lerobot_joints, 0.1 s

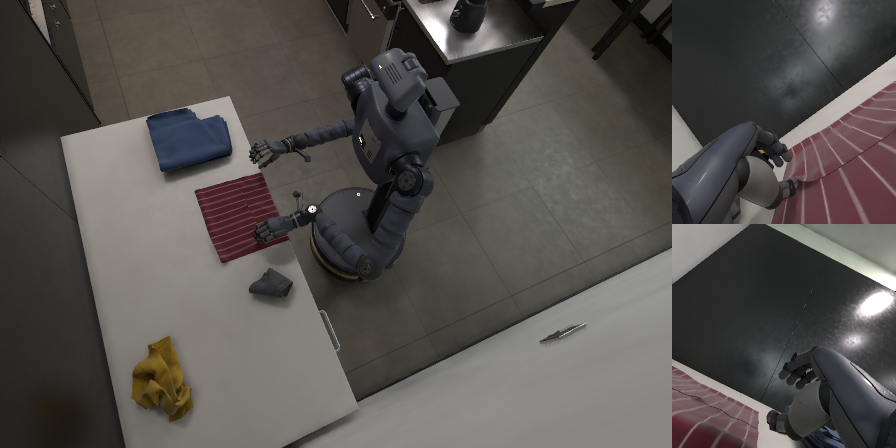R joints -23 7 3 112 -27 21 42, 478 -204 853, 90 26 -35, 37 0 93, 44, tips 15 17 124, 21 77 125, 4 76 125, -13 77 122, -28 79 109. L joints 41 33 -83 107 -37 -73 96, 567 83 818, 69 -1 -73, -73 0 -69, 22, tips 15 -28 124, 21 -65 126, 4 -66 125, -13 -66 121, -28 -68 109. Torso joints 659. Base. Camera 682 687 2252, -26 -34 -90, -91 39 11
{"right_j1.pos": -23.3, "right_j2.pos": 7.4, "right_j3.pos": 2.8, "right_j4.pos": 111.7, "right_j5.pos": -26.9, "right_j6.pos": 21.4, "right_j7.pos": 42.1, "right_grip.pos": 46, "right_thumb_x.pos": 14.6, "right_thumb_y.pos": 17.1, "right_thumb_z.pos": 124.1, "right_index_x.pos": 20.9, "right_index_y.pos": 76.8, "right_index_z.pos": 125.3, "right_middle_x.pos": 3.7, "right_middle_y.pos": 76.4, "right_middle_z.pos": 125.4, "right_ring_x.pos": -12.6, "right_ring_y.pos": 77.1, "right_ring_z.pos": 121.7, "right_little_x.pos": -27.9, "right_little_y.pos": 78.9, "right_little_z.pos": 109.3, "left_j1.pos": 40.9, "left_j2.pos": 33.0, "left_j3.pos": -83.0, "left_j4.pos": 106.6, "left_j5.pos": -37.4, "left_j6.pos": -73.0, "left_j7.pos": 95.7, "left_grip.pos": 23, "left_thumb_x.pos": 14.9, "left_thumb_y.pos": -28.3, "left_thumb_z.pos": 124.3, "left_index_x.pos": 21.0, "left_index_y.pos": -65.2, "left_index_z.pos": 125.6, "left_middle_x.pos": 4.3, "left_middle_y.pos": -65.9, "left_middle_z.pos": 125.0, "left_ring_x.pos": -12.8, "left_ring_y.pos": -66.1, "left_ring_z.pos": 121.3, "left_little_x.pos": -27.7, "left_little_y.pos": -68.0, "left_little_z.pos": 109.1, "t1.pos": 658.7, "forward.pos": 0.0, "left.pos": 0.0, "turn_left.pos": 0.0}

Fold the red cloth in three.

{"right_j1.pos": -23.3, "right_j2.pos": 7.4, "right_j3.pos": 2.8, "right_j4.pos": 111.8, "right_j5.pos": -26.9, "right_j6.pos": 21.4, "right_j7.pos": 42.1, "right_grip.pos": 47, "right_thumb_x.pos": 14.8, "right_thumb_y.pos": 17.7, "right_thumb_z.pos": 124.1, "right_index_x.pos": 20.9, "right_index_y.pos": 76.4, "right_index_z.pos": 125.3, "right_middle_x.pos": 3.7, "right_middle_y.pos": 76.5, "right_middle_z.pos": 125.4, "right_ring_x.pos": -12.6, "right_ring_y.pos": 76.8, "right_ring_z.pos": 121.7, "right_little_x.pos": -27.8, "right_little_y.pos": 79.1, "right_little_z.pos": 109.3, "left_j1.pos": 39.0, "left_j2.pos": 34.9, "left_j3.pos": -83.9, "left_j4.pos": 109.1, "left_j5.pos": -43.6, "left_j6.pos": -73.6, "left_j7.pos": 98.3, "left_grip.pos": 31, "left_thumb_x.pos": 14.9, "left_thumb_y.pos": -24.4, "left_thumb_z.pos": 124.3, "left_index_x.pos": 20.9, "left_index_y.pos": -69.1, "left_index_z.pos": 125.5, "left_middle_x.pos": 4.3, "left_middle_y.pos": -69.6, "left_middle_z.pos": 125.0, "left_ring_x.pos": -12.8, "left_ring_y.pos": -69.8, "left_ring_z.pos": 121.3, "left_little_x.pos": -27.8, "left_little_y.pos": -72.2, "left_little_z.pos": 109.1, "t1.pos": 658.7, "forward.pos": 0.0, "left.pos": 0.0, "turn_left.pos": 0.0}
